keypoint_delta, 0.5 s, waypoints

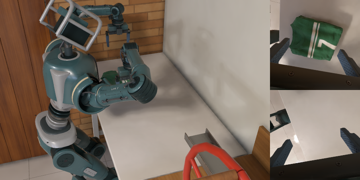R -23 811 1216, 0 100 1, 96 0 29, 110. L -104 792 1681, -2 100 6, 96 1 29, 110. Base. Camera 1863, 0 56 83, 100 1 0

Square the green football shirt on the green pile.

done
